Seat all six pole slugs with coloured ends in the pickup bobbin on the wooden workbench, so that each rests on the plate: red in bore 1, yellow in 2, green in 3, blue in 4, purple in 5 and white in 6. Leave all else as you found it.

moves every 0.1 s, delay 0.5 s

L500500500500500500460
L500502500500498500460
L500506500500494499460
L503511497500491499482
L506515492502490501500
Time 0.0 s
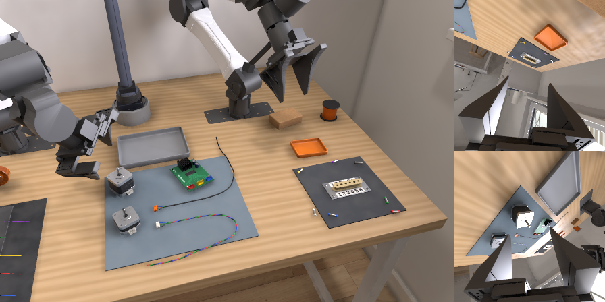C540 R442618384557578526519457588075 L543605423541566437580507559075

L511515487502489501500
L516515481502488500500
L521513475501488499500
L526509468500488499500
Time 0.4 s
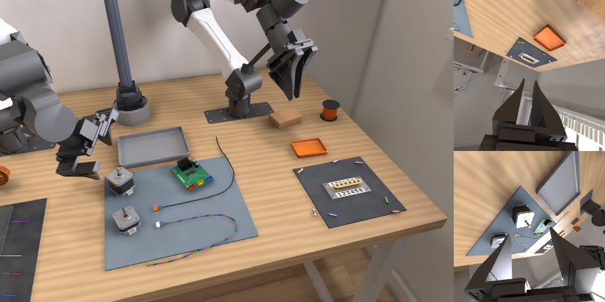C540 R442618384557578526519457588075 L544607422545566440576506564018

L530509464499488499500
L533509460500488499500
L535508458500489499500
L536507456499489499500
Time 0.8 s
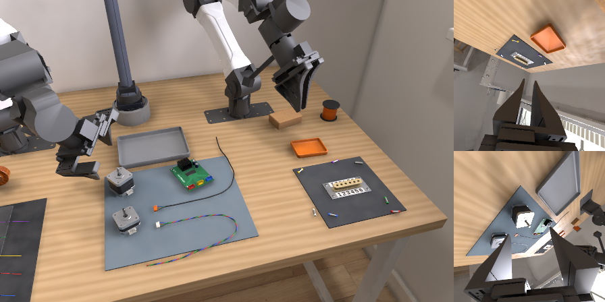C540 R442618384557578526519457588075 L550612416554567449565505575018

L537509456500488499500
L537511457501488500500
L535513460501488500500
L533514462502488500500
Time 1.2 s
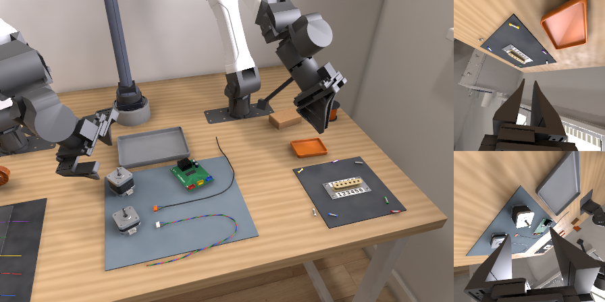C540 R442618384557578526519457588075 L560616403561567458554504584018

L530515465502488500500
L527514467502488500500
L522514473502488500500
L518515478502489500500
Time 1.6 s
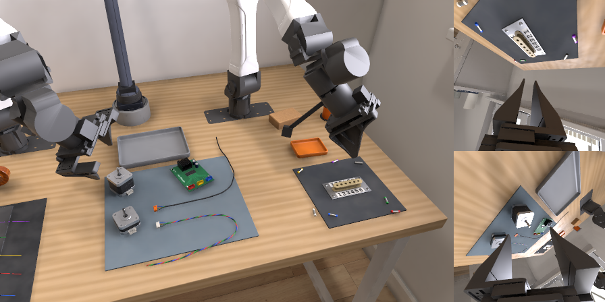C540 R442618384557578526519457588075 L574620387567567468541503591018

L513515484502489500500
L508515489502488500500
L504514494502489500500
L502512497502491500500
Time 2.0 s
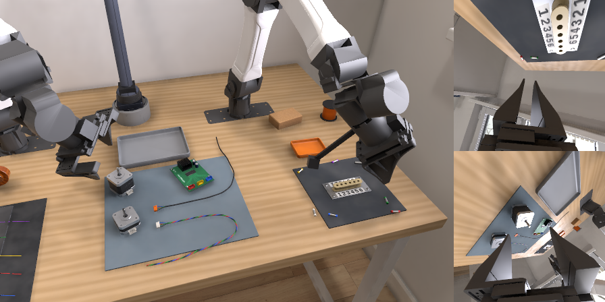C540 R442618384557578526519457588075 L586625373571567480525502597018

L500509499502493500500
L500506499501494499500
L500505499
hold
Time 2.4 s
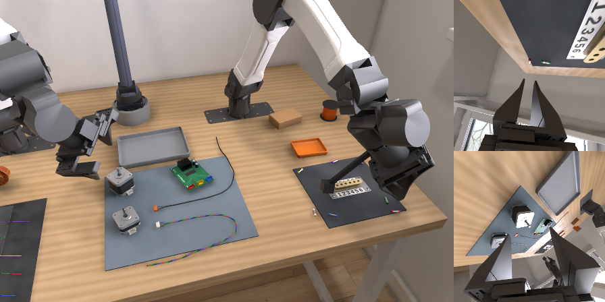C540 R442618384557578526519457588075 L590629368573567492510501599018

hold
hold
hold
L498510499500498500500
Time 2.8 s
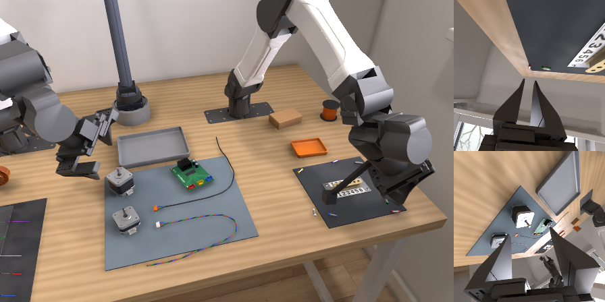C540 R442618384557578526519457588075 L591632368574567499501500600018

L497518499500498499500
L498520500500498499500
L498518502500498499500
L499515502500498500500
L500514503501498500500
L500513502
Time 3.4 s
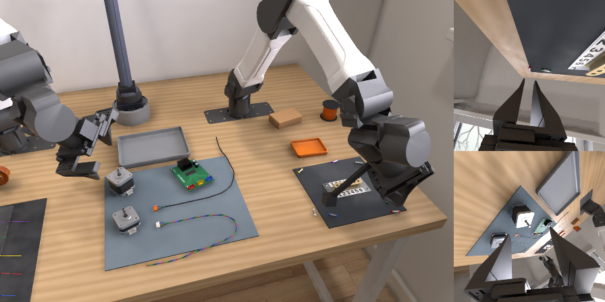C540 R442618384557578526519457588075 L590633367574567500500500600018

L499512502
L499510502501500501500
hold
hold
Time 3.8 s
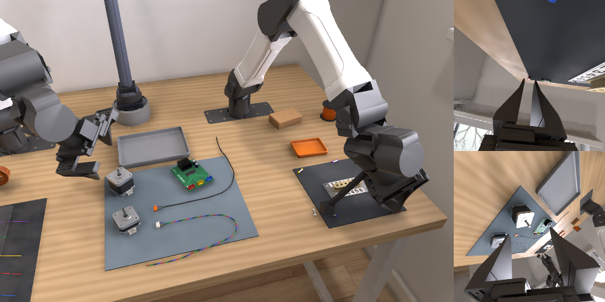C540 R442618384557578526519457588075 L591638367575567500498502600018

hold
hold
L499510502501500501481
hold
L498510501501500501500
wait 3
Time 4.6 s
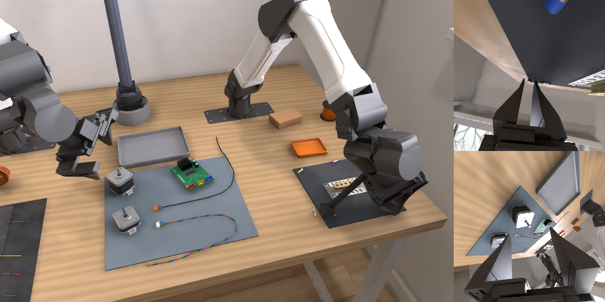C540 R442618384557578526519457588075 L591639368575566501498501600014

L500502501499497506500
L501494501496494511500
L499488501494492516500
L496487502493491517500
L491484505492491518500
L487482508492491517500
